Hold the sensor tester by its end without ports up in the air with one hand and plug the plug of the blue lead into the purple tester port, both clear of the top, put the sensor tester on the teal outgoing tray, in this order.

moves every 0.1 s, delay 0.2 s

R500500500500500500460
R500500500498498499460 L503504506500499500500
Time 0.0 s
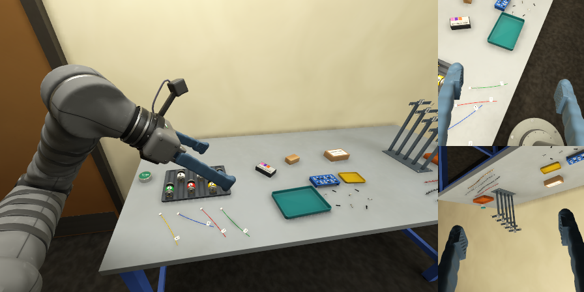C532 R657564276539553575410504544124e579506286 L500563330568566531540501409124e398577327

R500501500496495498460 L509510514500498500500
R500501500492490497460 L516517527500497500500
R499501500489486496460 L523524537499496500500
R499501499487483495461 L526529544499495501500
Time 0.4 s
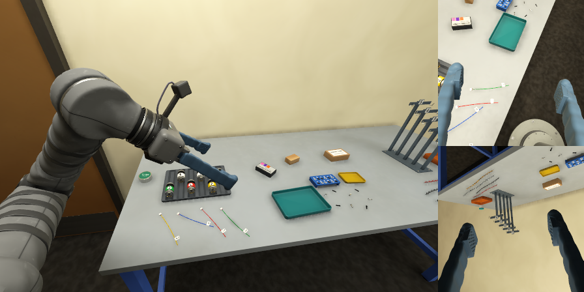C532 R657565276537555575409506540086e579506287 L502565333568566532542501409124e398578327

R499502499486482495500 L529532548500495501500
R500502499486482495500 L529532549501494500500e523520505
R499502499486482495500 L529532549500494500500e525521505
R499502499486481495500 L529532549500494500500e527520505
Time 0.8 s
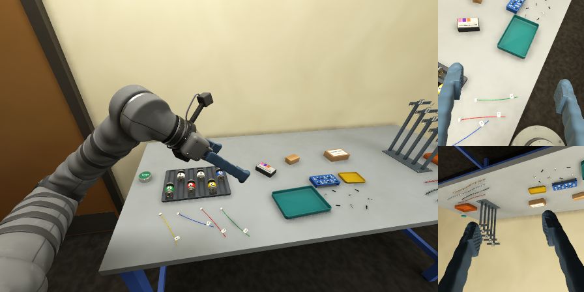C532 R657565275525565572403516520084e582508287 L511574348565567534546500411124e403582329

R499502498486481495500 L530533549500494500500
R500502498486481495500 L530532549501494500500
R499501498486482494500 L529532549501494500500e526509506
R500501499487482494500 L529532549500494500500e525505507
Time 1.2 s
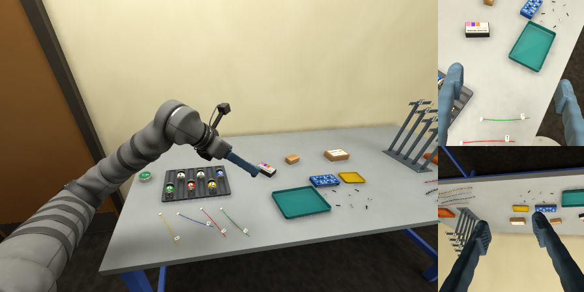C532 R656566275514575564403523494046e584511288 L522585365563568538552499415124e412589331

R499502499486482495500 L529532549500494500500e527503507
R500502498486482495500 L530532549500494500500e527499508
R500502498486482495500 L529531549501494500500
R500501498486482494500 L529531549501494500500e531497508
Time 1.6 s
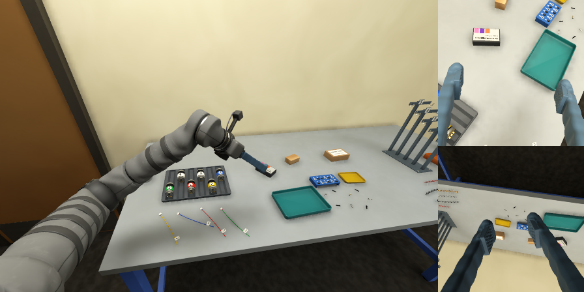C532 R656566274507585553408526469045e586515290 L532597381560569541558499418124e421592333

R500501498486481494500 L529531549501494500500e535496507
R500501498486481495500 L529531549500494500500e538496507
R501501498486482495500e498513506 L529532549500494500500e541493506
R501501498486482495500 L529531548501494500500e544494504
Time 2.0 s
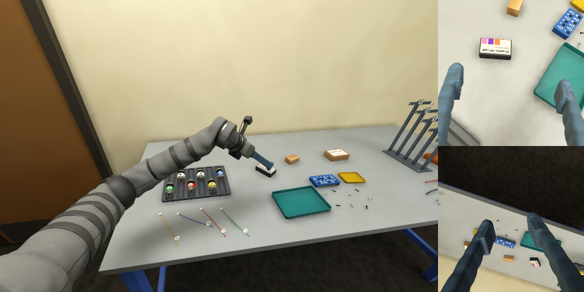C532 R656566274502592538420525446045e586521293 L542608398556569545563500422124e432590336

R501501498486482495500 L528532546501495500500
R501501498486482495500 L526534540501496500500
R501501498486482495500 L522537532501497500500
R500501498488483495500 L517536523
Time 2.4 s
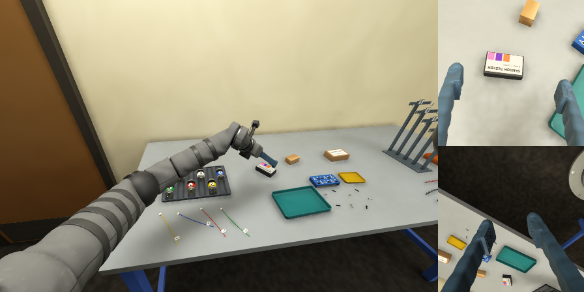C532 R657567273501597522435518426045e585526295 L552619414553570548567499426124e448588337

R500501499490486496500 L513531515
R500500499493490497500 L509522509
L505512504
L501505502500499500500
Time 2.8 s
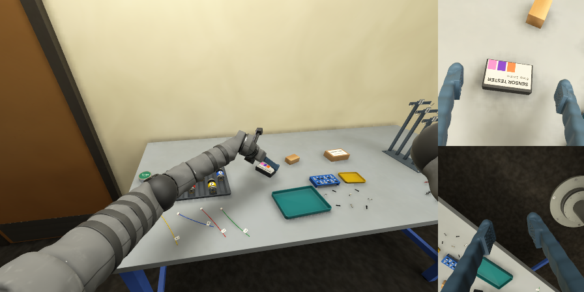C532 R657567272504600509451510413045e584533298 L558631422552570549569500427124e461590335

hold
hold
L501500500
L502505502
L504511504501500499500
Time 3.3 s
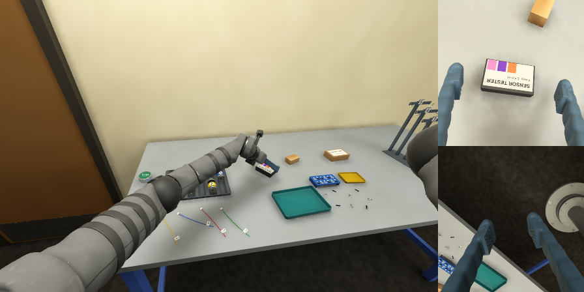C532 R657567272504600507454508412045e584535299 L559633423552570550569500428124e463591334

L507520507
L508525508
L509525508501500499500
L507522508
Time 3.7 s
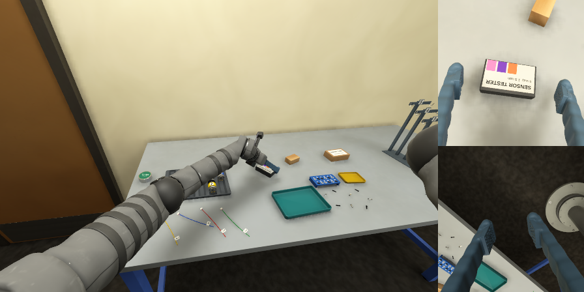C532 R657567272504600507454508412045e584535299 L560636424552569550569500428124e466591333

L506517506
L505512504
L503507503
hold
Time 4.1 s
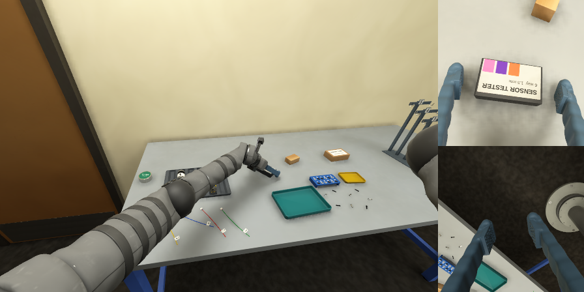C532 R657567272504600507454508412045e584535299 L563644427553568550569499428124e474591331

hold
hold
hold
L500500500500499500460
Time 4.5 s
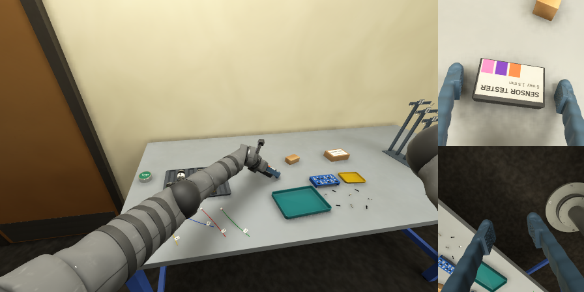C532 R657567272504600507454508412045e584535299 L564646427553568550569500428124e477590330

L500500500500499500460
L500500500500500500460
hold
L500500500500500500460
L500500500500500500481
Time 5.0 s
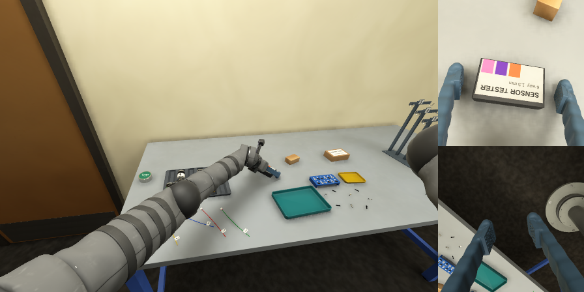C532 R657567272504600507454508412045e584535299 L564646427553568551570500428119e477590330

hold
hold
hold
hold
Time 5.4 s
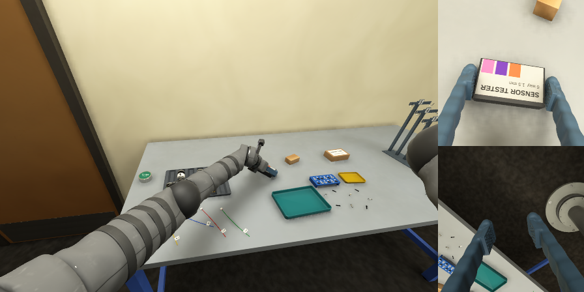C532 R657567272504600507454508412045e584535299 L564646427553568551569500428091e477590330

L498498497
L494496493
L487495486500503500500
R500500500 L480495478500506500500
L473497470500510500500
L470497465500512500500
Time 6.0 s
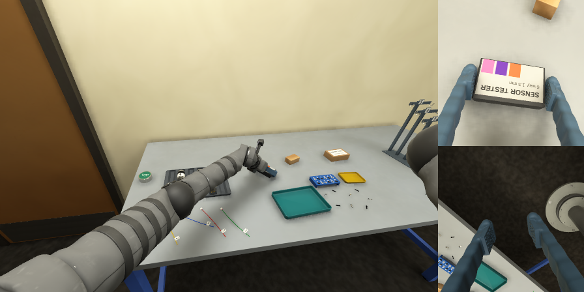C532 R657567272504600507454508412045e584535299 L562645425553568551569500428091e471593331

L470499462499514500500e441519496
L472499460499514500500e446516494
L476500459499513500500
L479500459499513500500
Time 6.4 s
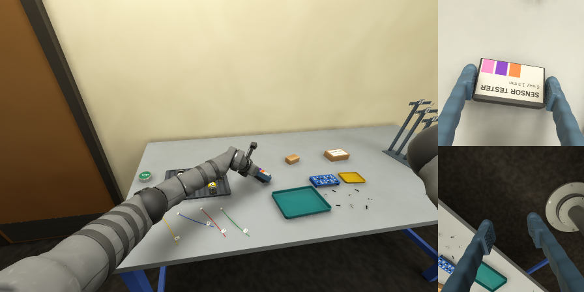C532 R657567272504600507454508412045e584535299 L552644415558568545560501420091e450600332

L484500458499513499500
L486501457499513499500
L488501456499512500500
L489501457499512500500
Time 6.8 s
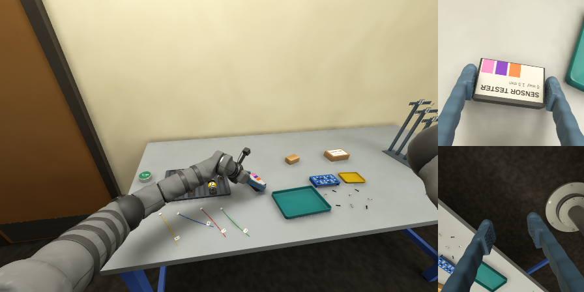C532 R657567272504600507454508412045e584535299 L544644401564568535548501412091e435604329

L491502464500510500500
L493504471500508500500
L496504481500506500500
L498504488
